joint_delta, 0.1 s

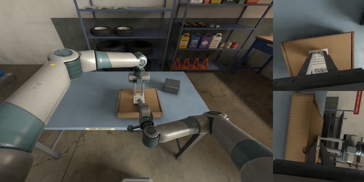R joints 55 25 -97 132 -26 -98 -2, 578 -19 84, 96 16 -22, 22 0 97, 14. L joints 95 9 -103 76 98 -80 68, 665 -15 77, 0 0 -100, 3 -100 0, 40. Torso joints 649. Base. Head 0 42. Camera 139 0 581, 74 0 -67, 0 -100 0

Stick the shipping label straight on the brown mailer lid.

R503500504505505498497500 L499500500499499502500500 B500500500
